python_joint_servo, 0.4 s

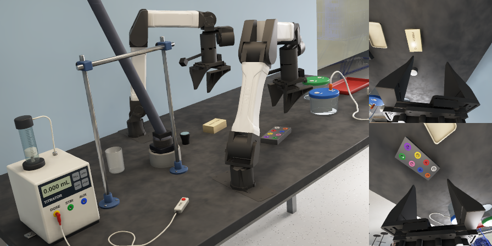R joints 25 31 69 76 90 40, 403 -111 99, 5 3 -100, 27 96 5, 75. L joints 26 8 90 84 89 28, 286 165 150, -3 0 -100, -3 100 1, 75. Camera -646 -1149 573, 51 80 -32, 82 -57 -11
right.servo_j([0.428, 0.544, 1.212, 1.324, 1.564, 0.706])
right.gripper.move(0.075)
left.servo_j([0.455, 0.144, 1.563, 1.467, 1.560, 0.483])
left.gripper.move(0.075)

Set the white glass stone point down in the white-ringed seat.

finish()
